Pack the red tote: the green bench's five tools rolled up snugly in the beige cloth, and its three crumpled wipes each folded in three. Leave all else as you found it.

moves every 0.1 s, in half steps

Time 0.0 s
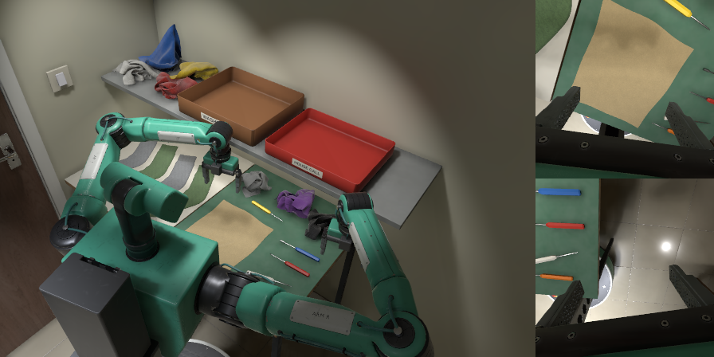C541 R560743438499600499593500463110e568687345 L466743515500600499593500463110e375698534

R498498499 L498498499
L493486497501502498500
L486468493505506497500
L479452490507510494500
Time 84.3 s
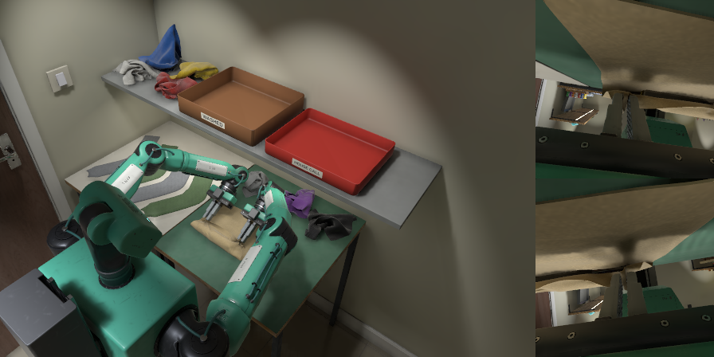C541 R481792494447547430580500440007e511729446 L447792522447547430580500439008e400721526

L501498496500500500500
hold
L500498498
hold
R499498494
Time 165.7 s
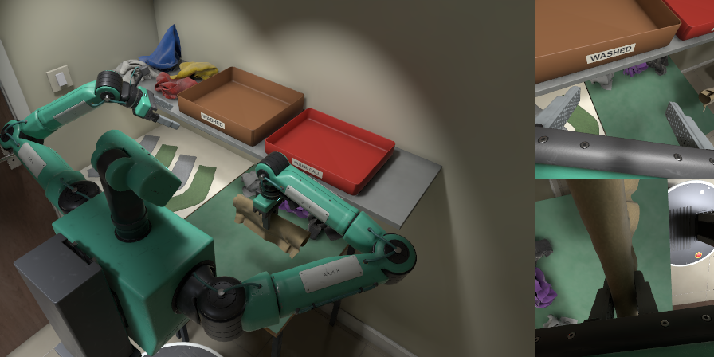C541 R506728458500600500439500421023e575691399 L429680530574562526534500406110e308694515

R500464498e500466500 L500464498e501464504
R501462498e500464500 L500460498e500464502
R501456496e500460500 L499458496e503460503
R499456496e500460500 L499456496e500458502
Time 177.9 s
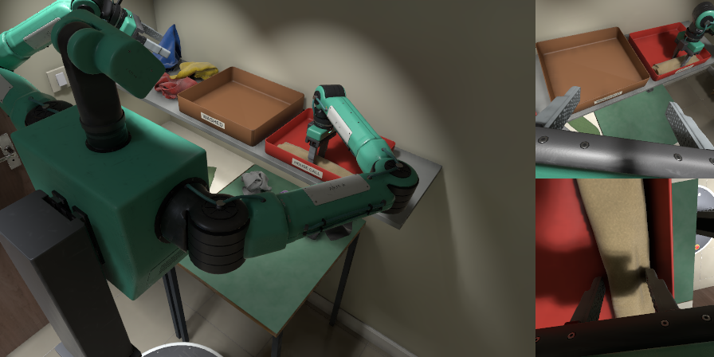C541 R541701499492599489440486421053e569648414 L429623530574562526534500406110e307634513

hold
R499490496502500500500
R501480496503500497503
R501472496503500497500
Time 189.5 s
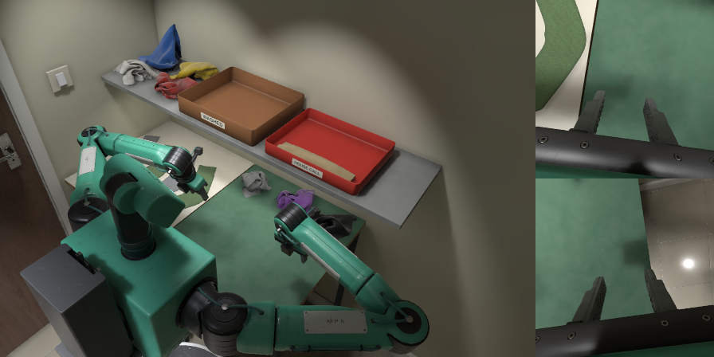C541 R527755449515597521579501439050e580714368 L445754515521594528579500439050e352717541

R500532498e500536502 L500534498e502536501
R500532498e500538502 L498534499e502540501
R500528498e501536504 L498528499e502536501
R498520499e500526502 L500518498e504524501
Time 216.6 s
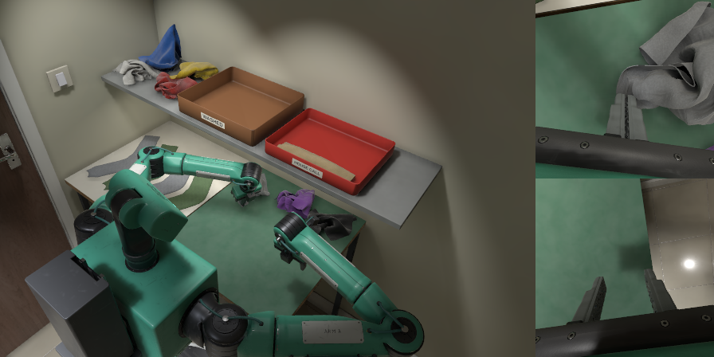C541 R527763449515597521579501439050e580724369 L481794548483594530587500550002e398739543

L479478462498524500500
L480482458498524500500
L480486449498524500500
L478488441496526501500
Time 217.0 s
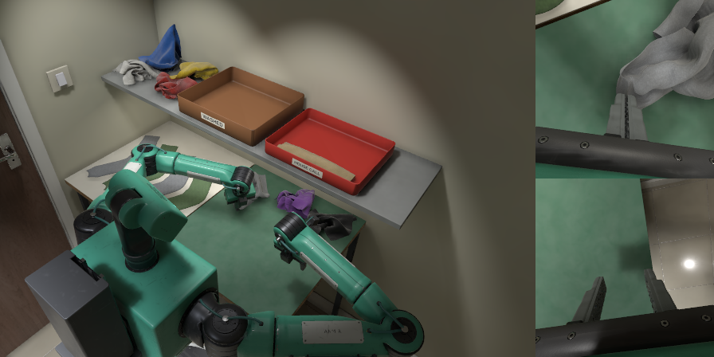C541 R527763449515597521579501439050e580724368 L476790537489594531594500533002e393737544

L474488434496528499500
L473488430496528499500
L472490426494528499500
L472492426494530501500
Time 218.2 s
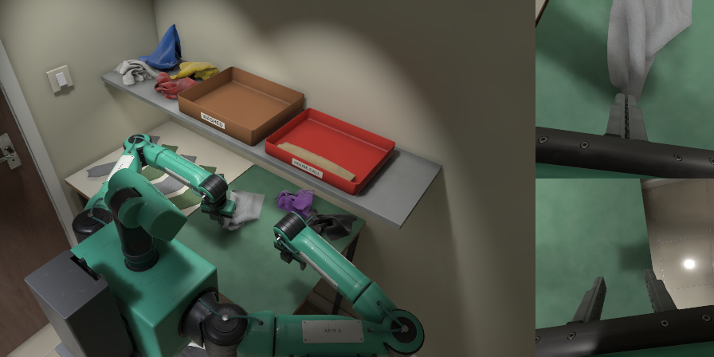C541 R527763449515597521579501439050e580724369 L465772500506598521596500471002e388727545

L503412469495520503500e518434496
L506408472494520501500e512420491
L507408476494520501500e506422490
L505412478496520501500
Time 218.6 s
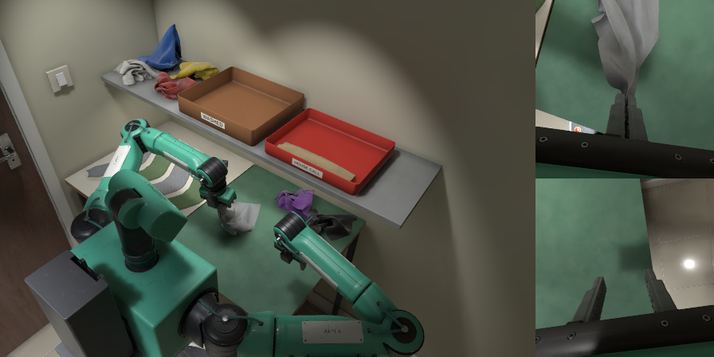C541 R527763449515597521579501439050e580724369 L467752494508598516590500457002e391710544

L505418485496516501500e504452491
L504424489498510500500e497436486
L502424491500506500500e498438484
L502424491500506500500e502448483
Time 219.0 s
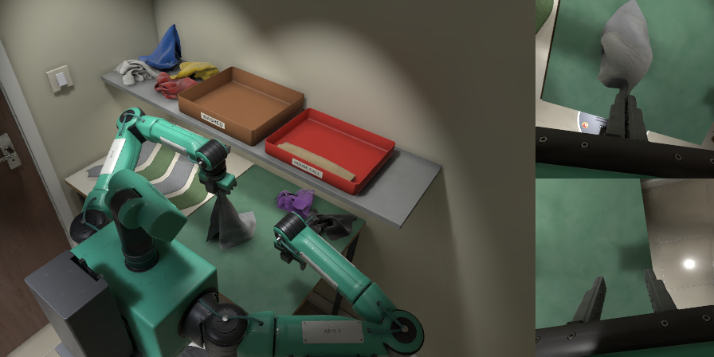C541 R527763449515597521579501439050e580724369 L468735492508599515587500450002e391697541

L502428491500508500500e497440478
L503430493500508500500e491442479
L503430493500506500500e498456482
L503432493500506500500e497452478
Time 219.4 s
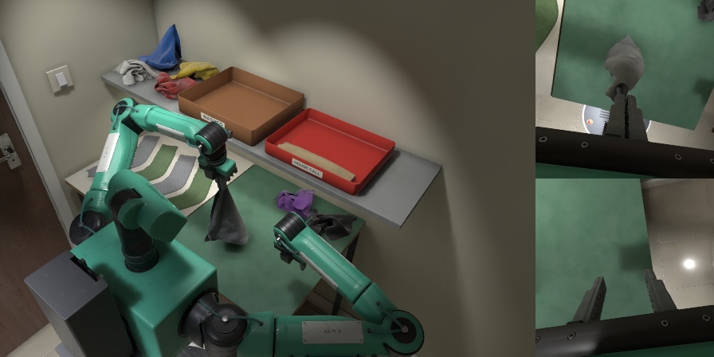C541 R527763449515597521579501439050e580724369 L469720491509599514584500446002e390685536

L501434494502506500500e490446476
L501436494502506500500e495458479
L501440496500504500500e497466480
L501442498500504500500e490458476
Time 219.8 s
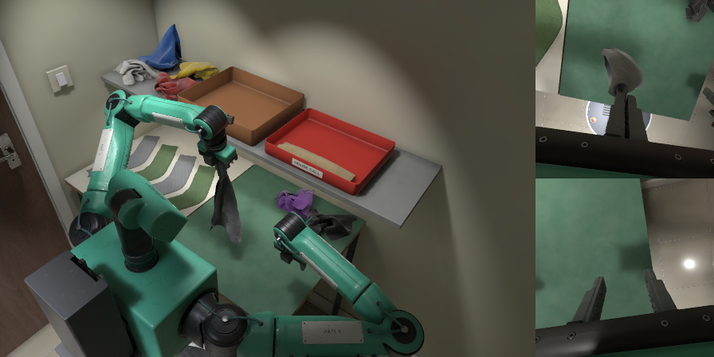C541 R527763449515597521579501439050e580724369 L470706490510599514582500442002e389675531

L500446498500504500500e491462478
L499448496500506500500e496472482
L500452498e495472481
L500456498500504500500e491468478
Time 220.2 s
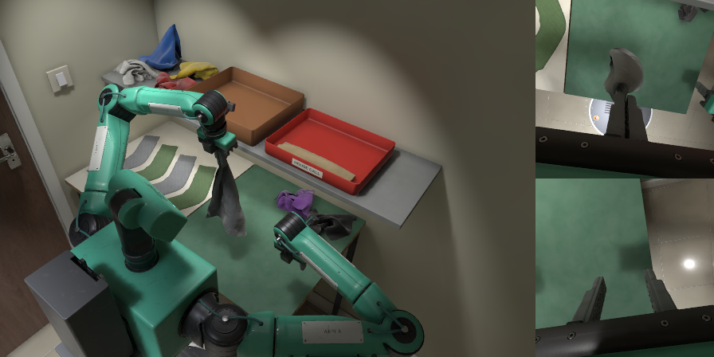C541 R527763449515597521579501439050e580724369 L470695490510599514580500440002e387667526

L497474497e492478485
L498490499
hold
hold
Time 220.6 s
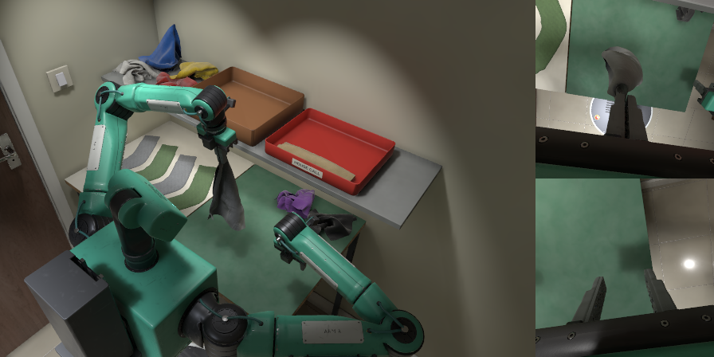C541 R527763449515597521579501439050e580724369 L471693490510599513579500439002e386664524

hold
hold
L495500497
hold
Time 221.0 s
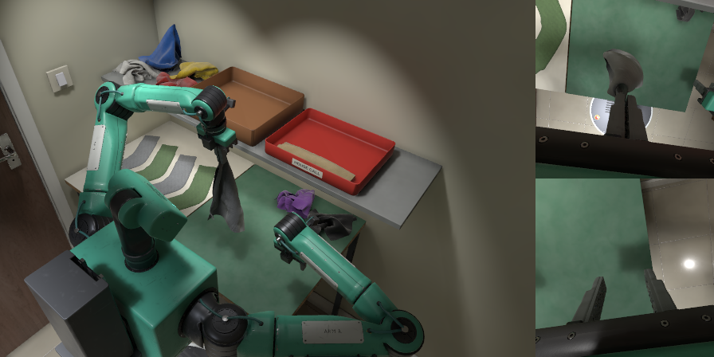C541 R527763449515597521579501439050e580724369 L470693489510599513579500439002e386664524

L496498499
hold
hold
hold
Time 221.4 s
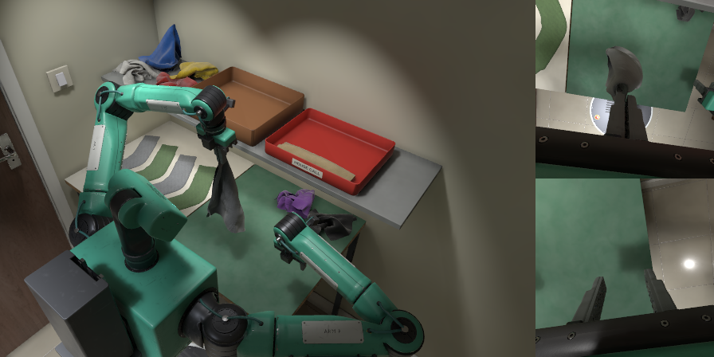C541 R527763449515597521579501439050e580724369 L470693489510599513579500439002e386664524

hold
hold
hold
hold
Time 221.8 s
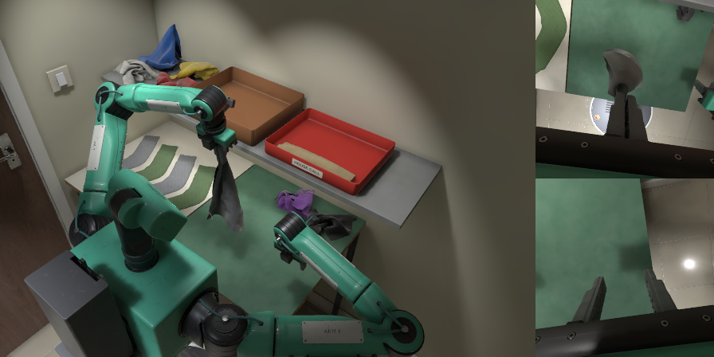C541 R527763449515597521579501439050e580724369 L470693489510599513579500439002e386664524

hold
hold
hold
hold
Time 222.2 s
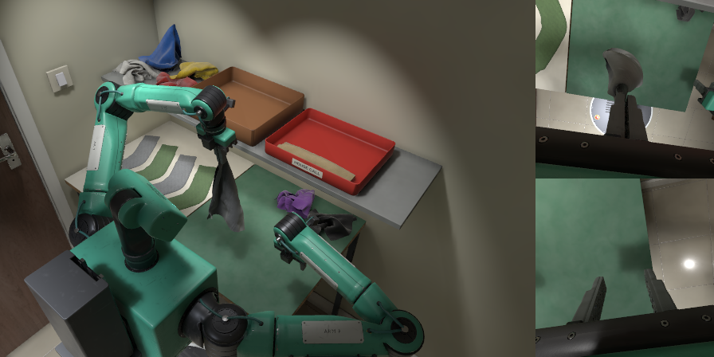C541 R527763449515597521579501439050e580724369 L470693489510599513579500439002e386664524

hold
hold
hold
hold
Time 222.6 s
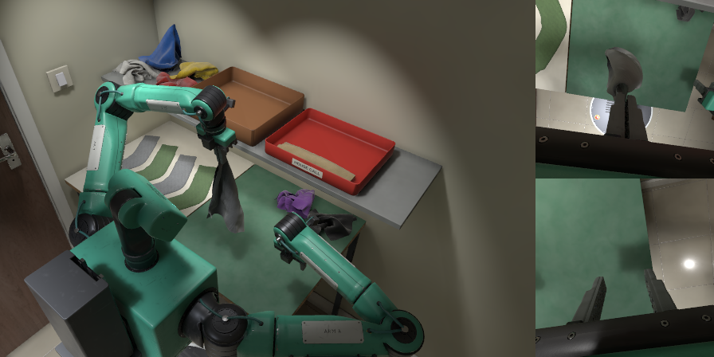C541 R527763449515597521579501439050e580724369 L470693489510599513579500439002e386664524

hold
hold
hold
hold
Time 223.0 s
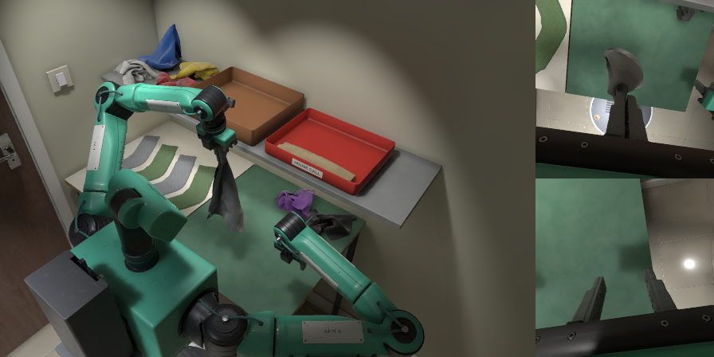C541 R527763449515597521579501439050e580724369 L470693489510599513579500439002e386664524

hold
hold
hold
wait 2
R498496500499504504500 L496498501500494500500
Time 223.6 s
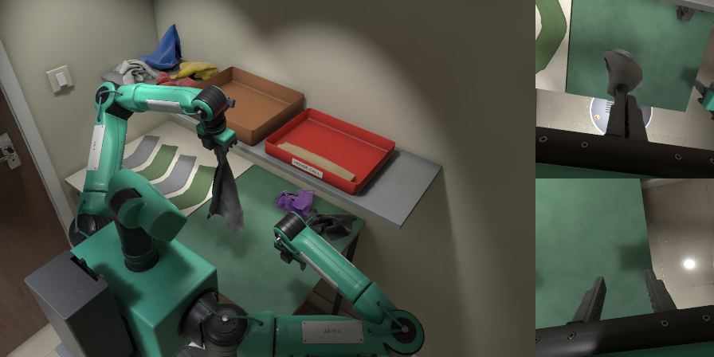C541 R527763449515597521579501439050e580724369 L470693489510599513579500439002e386664524

R497494503500510510500 L495498503500488498500
R497492503499514515500 L495500503500486498500
R495492503499516515497 L493500504500484500500
R495492503500518516500 L493498504500482500500
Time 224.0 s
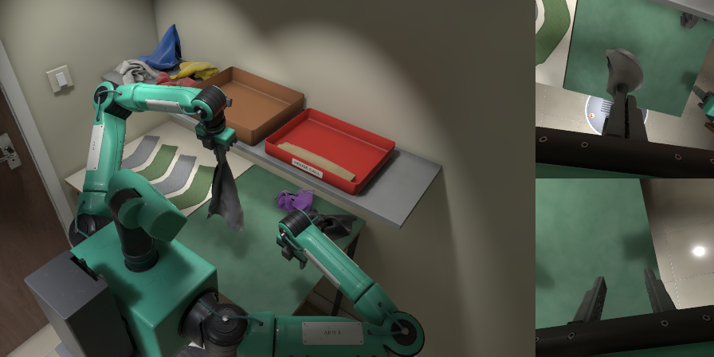C541 R527762450508598519573508432047e580724368 L469693490509599514585500448002e385663523

R495492503500518516500 L495498503500482500500
R495490503500518518500 L493498504500482500500
R493490506500520518500 L493498504502480500500
R493490506500520518500 L493498504502478500500
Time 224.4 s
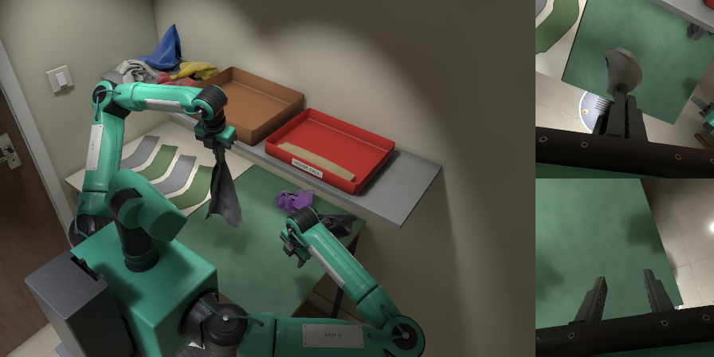C541 R526760451497598518560517422047e580725366 L469693491507599516592500461002e384662522

R491490506501520520497 L493498504500478500500e494490491
R491490506501522522500 L491500506500478500500
R492490508499524523500 L491498506500476500500
R492490508499522523500 L491498506500476500500
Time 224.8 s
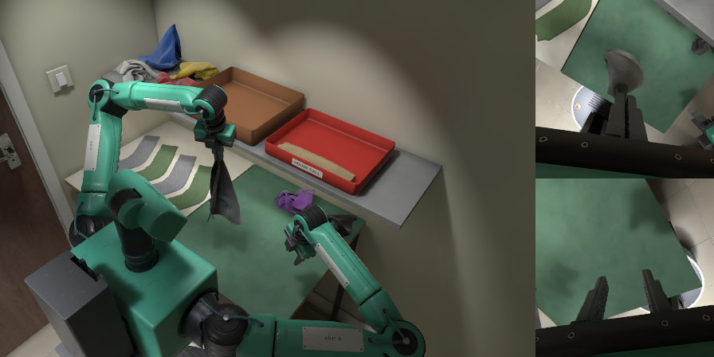C541 R525758452484597520543525413044e580726364 L467693493504599517597500477002e383660521

R490490509501522522500 L493498506500476500500
R490490509501524522500 L491500504500476500500
R490492509500526525497 L491500504500474500500
R488492511500526525500 L491498506500474500500
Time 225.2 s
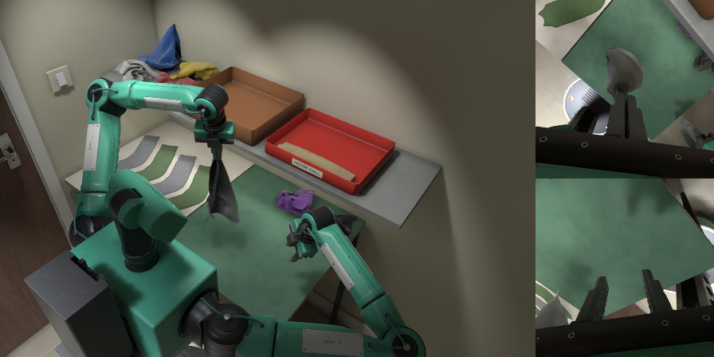C541 R523756454471593524521531407041e580728361 L466693494500599517600501496002e382659520

R489492513500524525500 L491498506500474500500e494490491
R488492511500524525500 L491498506500474498500
R488494509500522527500 L491498504501474498500
R484494512501518529500 L491498504502474500500
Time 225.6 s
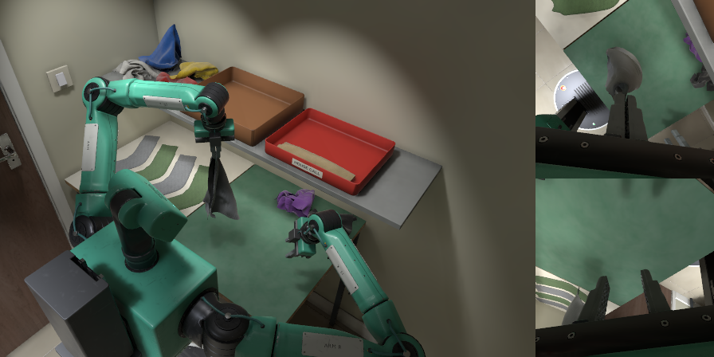C541 R521755457458586530497532405041e579730358 L465693496497599517599500516002e380657518

R483494514501516531496e499512486 L491498504500474500500
R483494514501516533500e497510486 L491500506500474500500
R480492513501514533500 L491500506500474500500
R477492514501514531500 L491498504500474500500
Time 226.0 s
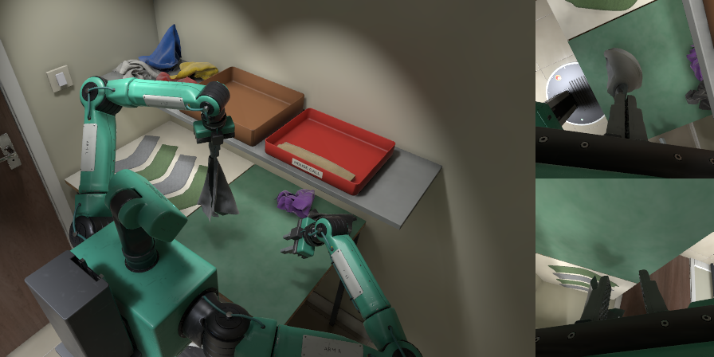C541 R517754460443574536478529407037e579733354 L463693497494598516593500536002e380656517

R477494516501514531500 L491498504500476500500
R477492516501514529500 L493498506500476500500
R475492516501512529497 L493498506500476500500e496492493
R475494516501512529500 L491498504500478500500
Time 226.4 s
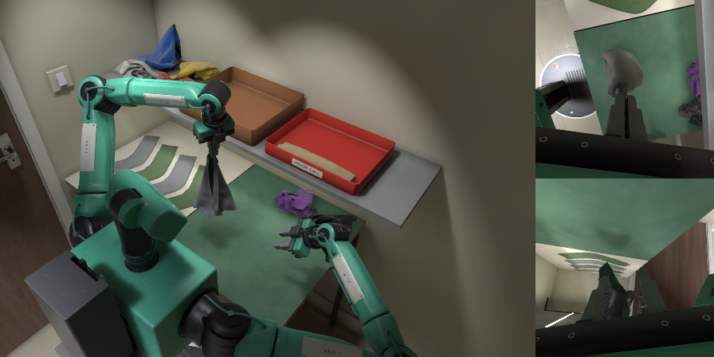C541 R512753464432559543463523410034e578737353 L462693498491598515585500552002e379654515

R475494516501512529500 L490498502500478498500
R475494514500512527500 L493500504500478500500
R475494514500512525500 L493500506500480500500
R477494516501512522500 L493498504500482500500
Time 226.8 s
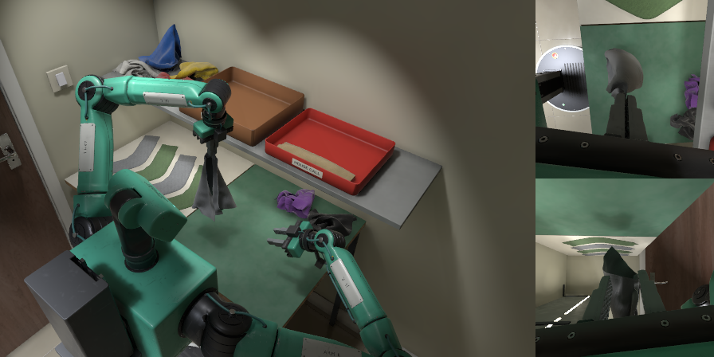C541 R507752467425545549451513414034e577741353 L461693499488598513575500566002e378653514

R479494515501510522497 L492498502500482500500
R478492513501510522500 L492498502500482500500
R480494513501510520500 L495498503500484500500
R480494511500508518500 L495498503502484500500
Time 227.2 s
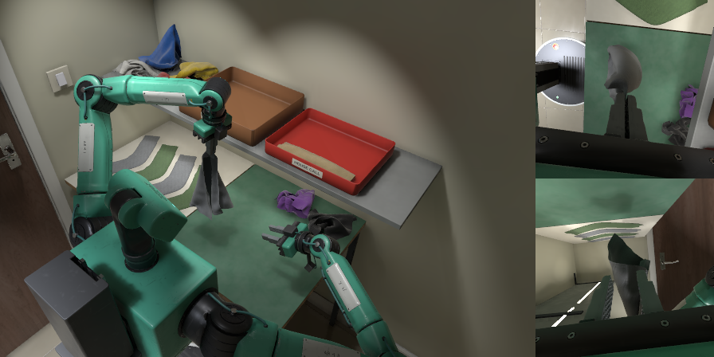C541 R503751471423532556443505418031e577744353 L460693500487599511566501575002e377653514

R482494510502506516500 L494500501502486500500e498494492
R489496505500504510500 L494500499500492500500
L496498499
hold
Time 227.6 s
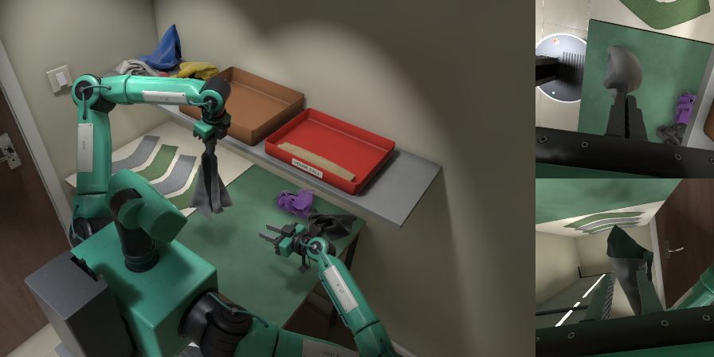C541 R501750472423526558440500420031e577746354 L460693501486598511561500579002e377652513

R498500500
hold
hold
hold
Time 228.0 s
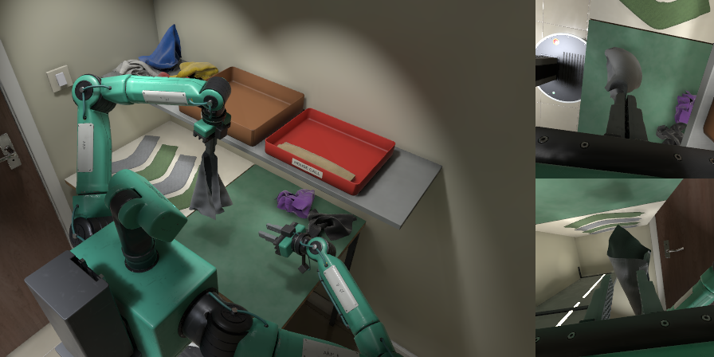C541 R501750472423526558440500420031e577747354 L460693501486598510561500579002e377652513

R496498501
hold
hold
hold
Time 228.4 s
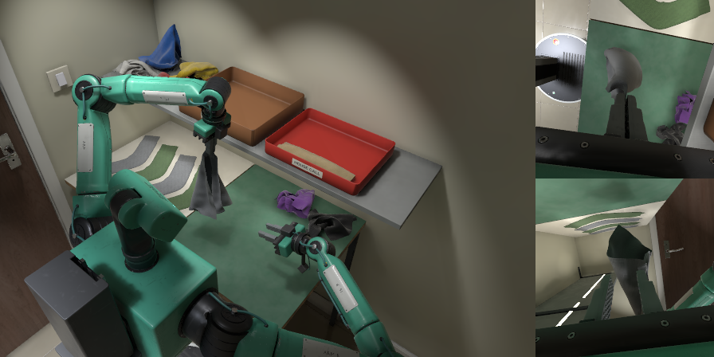C541 R501750472423526558440500420031e577747354 L460693501486598510561500579002e377652513

hold
hold
hold
hold
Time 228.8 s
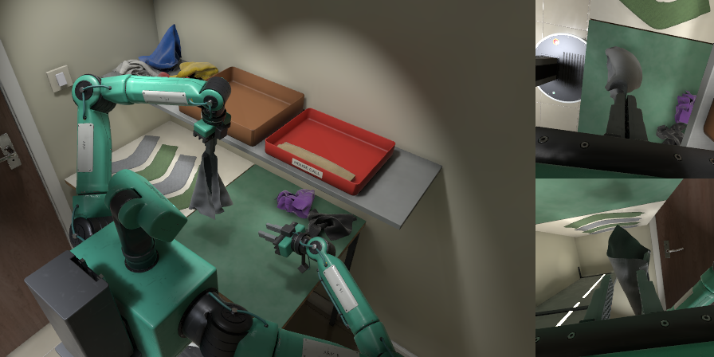C541 R501750472423526558440500420031e577747354 L460693501486598510561500579002e377652513

hold
hold
hold
hold
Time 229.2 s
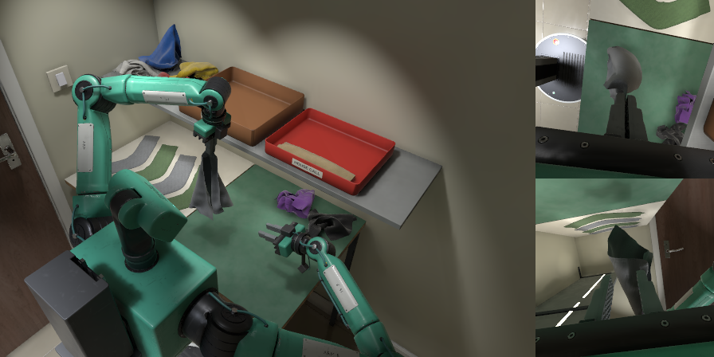C541 R501750472423526558440500420031e577747354 L460693501486598510561500579002e377652513

hold
hold
hold
hold
R483494506502496500500
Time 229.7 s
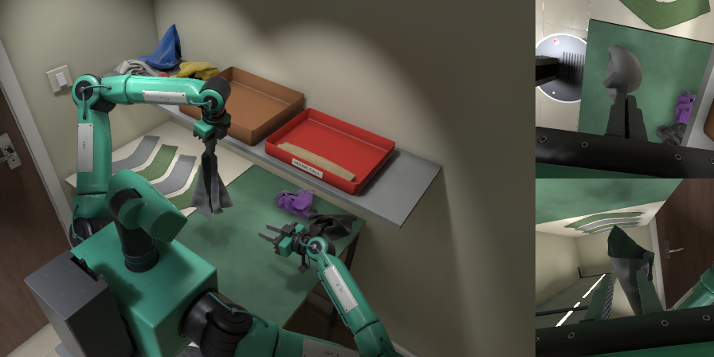C541 R501750472423526558440500420031e577747354 L460693501486598510561500579002e377652513

R468490514502490501500
R457488518503484503500e503512557
R453486519503482505500
R447486521503482505500
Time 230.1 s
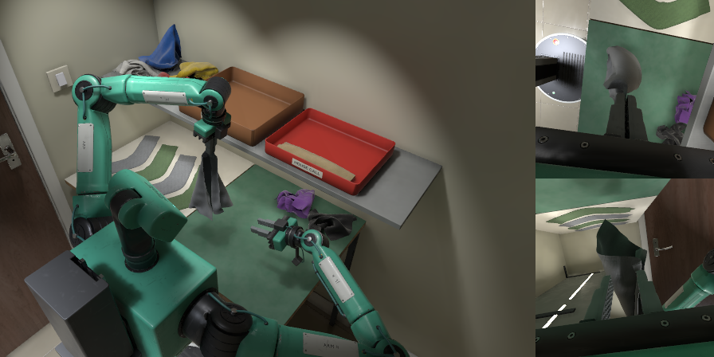C541 R493748476416523550449500414031e577749365 L460693501486598510561500579002e377652513

R443488522503482505500 L498498499
R443490520503482505500
R443492520503482505500
R447494519501490506500
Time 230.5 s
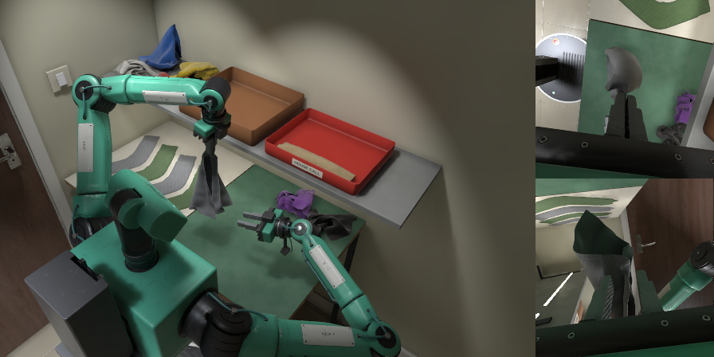C541 R481746481409518538461501408031e575754380 L460693501486598510561500579002e377652513

R451496518501496506500
R456496514503500503500
R464498513
R479496507500500502500
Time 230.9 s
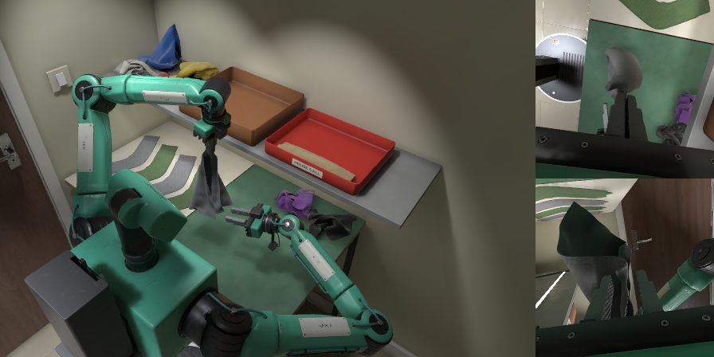C541 R472746485408515537462501407031e573756389 L460693501486598510561500579002e377652513

R492498502
hold
hold
hold
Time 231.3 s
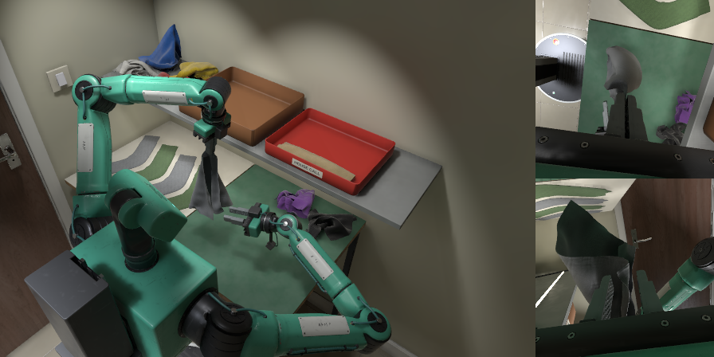C541 R471746485408514537463500407031e573757390 L460693501486598510561500579002e377652513

hold
hold
R490498502
R481498507
R474498510
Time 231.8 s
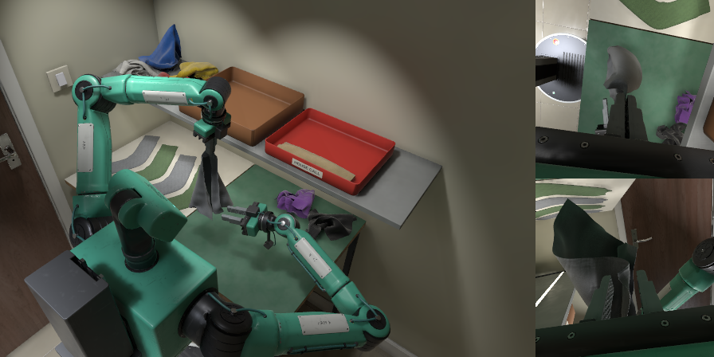C541 R468746486408514537463500407031e573757391 L460693501486598510561500579002e377652513

R472498511
R474498510e497492523
R479500507
R486498503
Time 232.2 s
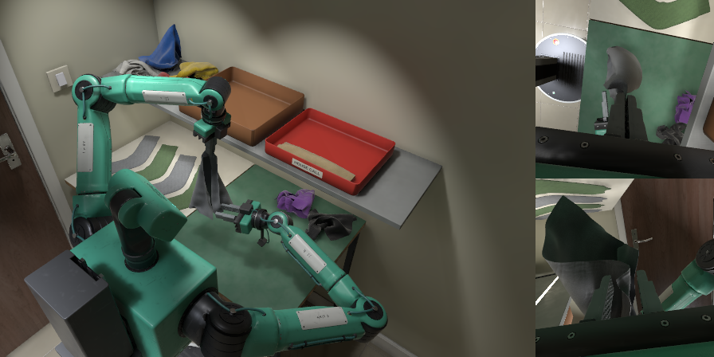C541 R463746488408514537463500407031e572755397 L460693501486598510561500579002e377652513

hold
hold
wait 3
R500498498
hold
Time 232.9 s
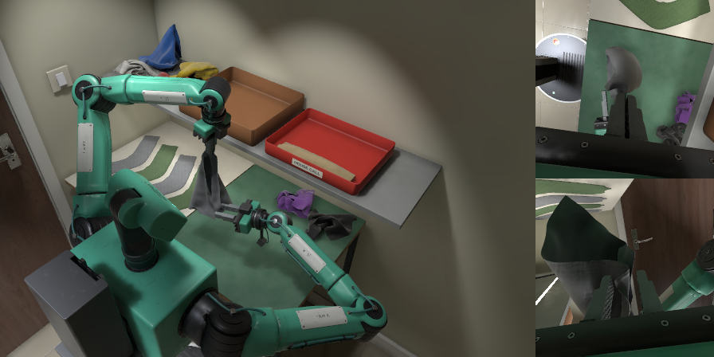C541 R463745488408514537463500407031e572755397 L460693501486598510561500579002e377652513

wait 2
R500500498500500500493
hold
R498498499
hold
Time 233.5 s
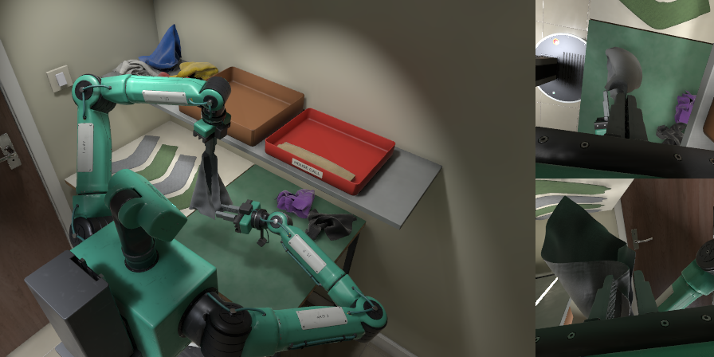C541 R463746488408514537463500407024e572755397 L460693501486598510561500579002e377652513

R498498500500500500494
hold
hold
hold
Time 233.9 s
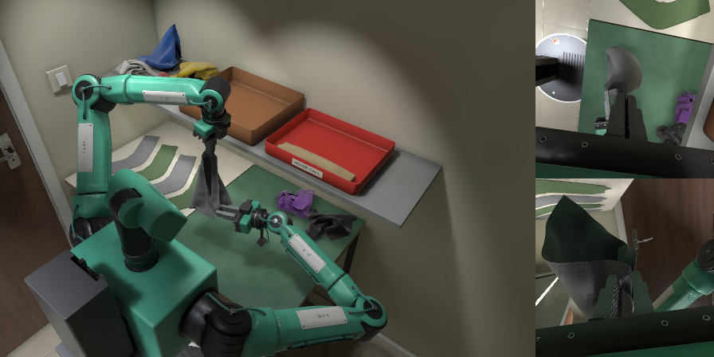C541 R463746489408514537463500407018e572755397 L460693501486598510561500579002e377652513

R498498499500500500494
hold
hold
hold
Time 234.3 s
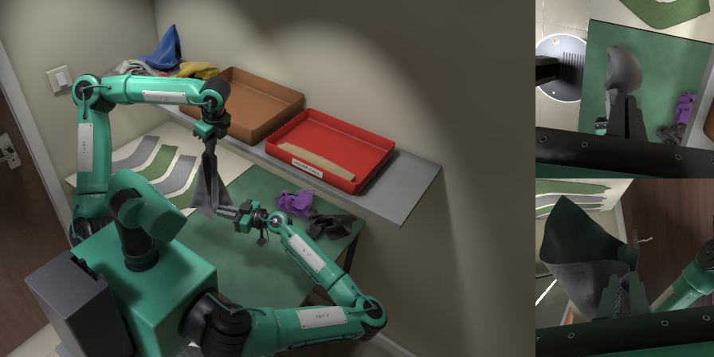C541 R463745489408514537463500407012e572755397 L460693501486598510561500579002e377652513

R498500500502500500496
hold
hold
hold
